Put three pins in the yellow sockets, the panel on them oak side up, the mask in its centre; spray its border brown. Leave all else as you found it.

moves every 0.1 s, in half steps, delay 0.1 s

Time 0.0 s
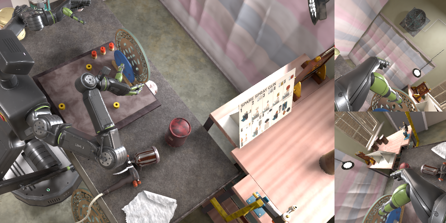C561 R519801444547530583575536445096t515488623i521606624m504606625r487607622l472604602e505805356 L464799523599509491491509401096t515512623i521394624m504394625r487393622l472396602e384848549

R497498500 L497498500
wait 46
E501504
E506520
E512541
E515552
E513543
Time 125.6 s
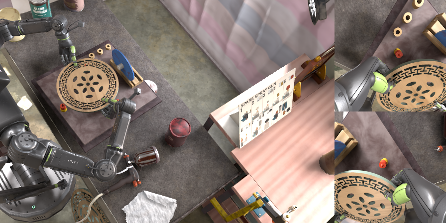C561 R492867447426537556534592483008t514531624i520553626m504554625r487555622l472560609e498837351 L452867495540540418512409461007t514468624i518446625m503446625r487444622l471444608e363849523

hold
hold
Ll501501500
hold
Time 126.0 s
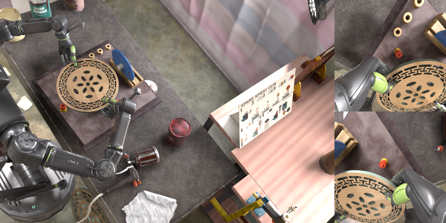C561 R492867447426537556534592484008t514531624i520553626m504554625r487555622l472560609e497837351 L452868495540540418512409461007t514468624i518446625m503446626r487444622l471444609e363849523

hold
hold
hold
hold
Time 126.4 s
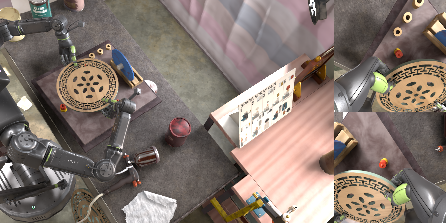C561 R492867447426537556534592483008t514531624i520553626m504554625r487555622l472560609e497837351 L452867495540540418512409461007t514468624i518446625m503446626r487444622l470444609e363849523

hold
hold
hold
hold
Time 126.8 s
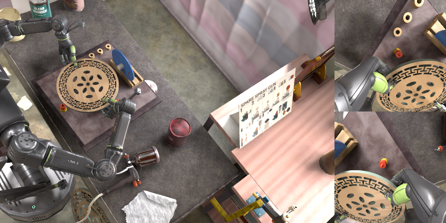C561 R492867447426537556534593483008t514531624i520553626m504554625r487555622l472560609e497837351 L452867495540540418512409461007t514468624i518446625m503446626r487444622l470444609e363849523

hold
hold
hold
R498508499496500499500 L501510498498498503500t504470488i501521490
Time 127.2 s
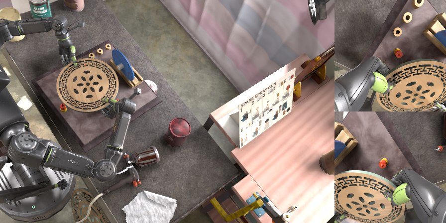C561 R492867447426537556534593483008t514531624i520553626m504554625r487555622l472560609e497837351 L452867495540540418512409461007t514468624i518446625m503446626r487444622l470444609e363849523

R500518500493500502500 L503522500496498505500
R502524501492500504500 L503526500495498506500
R502524501492500504500 L503524500495498506500i499520490
R501522498 L501522498
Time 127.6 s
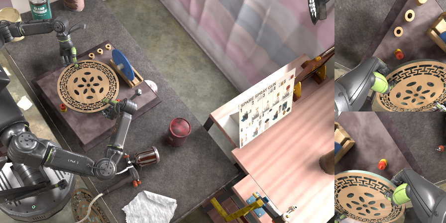C561 R493870447425537554532593481008t514531624i520553626m504554625r487555622l472560609e497838352 L453871495539539416514408464007t515469624i520446625m503446626r487444622l471444609e363851522

R498520499 L501520498500500503500i498519491
R497518498 L498516499t503469487i497517492
R497518498 L498516499
R498518499i499478489 L498516499502498501500i498518491
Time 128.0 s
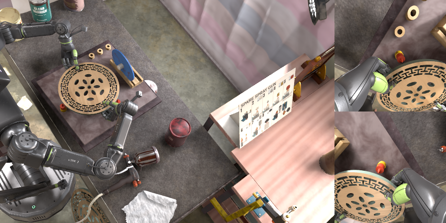C561 R493875447424537554531593480008t514531624i520553626m504554625r487555622l472560609e497840353 L453876495538538416516408466007t515469624i522446625m503446626r487444622l471444609e364852521

R498514499 L498514499i501520490l502501500
R498506499 L498506499
L498500499502498501500
hold
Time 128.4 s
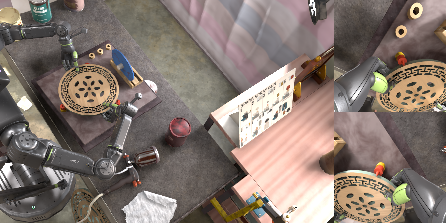C561 R493879447424537554530593480008t515531624i521553626m504554625r487555622l472560609e496841353 L453880495538538416516408465007t514469624i520447625m503446626r487444622l471444609e363853520

hold
hold
hold
hold
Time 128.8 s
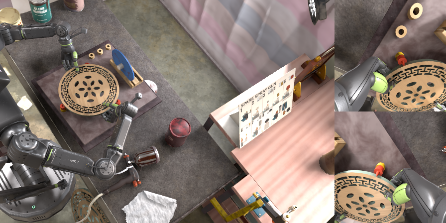C561 R493879447424537554530593480008t515531624i521553626m504554625r487555622l472560609e496841353 L453880495538538416516408465007t514469624i520447625m503446626r487444622l471444609e363853520

hold
hold
hold
hold
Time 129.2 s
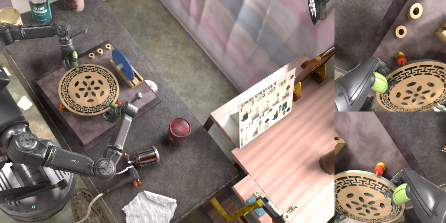C561 R493879447424537554531593480008t515531624i521553626m504554625r487555622l472560609e496841353 L453880495538538416516408465007t514469624i520447625m503446626r487444622l471444609e363853520

hold
hold
hold
hold
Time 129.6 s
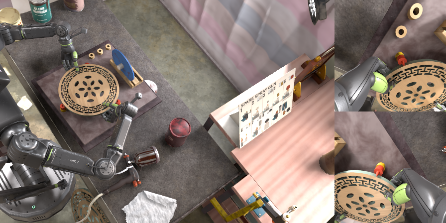C561 R493879447424537554531593480008t515531624i521553626m504554625r487555622l472560609e496841353 L453880495538538416516408465007t514469624i520447625m503446626r487444622l471444609e363853520

hold
Rt504531487m500494497r501495498l502498500
hold
Lt504469488i499519491r502508496l501500500
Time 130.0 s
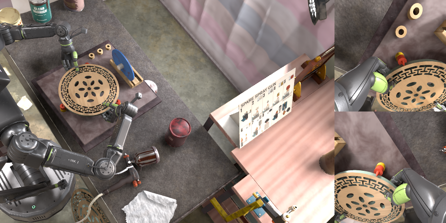C561 R493879447424537554531593480008t515531624i521553626m504554625r488555622l472560609e496841353 L453880495538538416516408465007t514469624i520447625m503446626r487444622l471444609e363853520

hold
hold
Li496517492r501507496
hold
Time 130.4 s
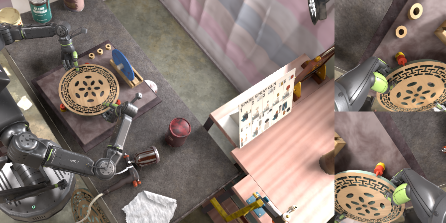C561 R493879447424537554530593480008t515531624i521553626m504554625r488555622l473560609e496841353 L453880495538538416516408465008t516469624i524447625m503446626r488445621l472445609e363853520

hold
hold
Ri498478489l500498499
hold
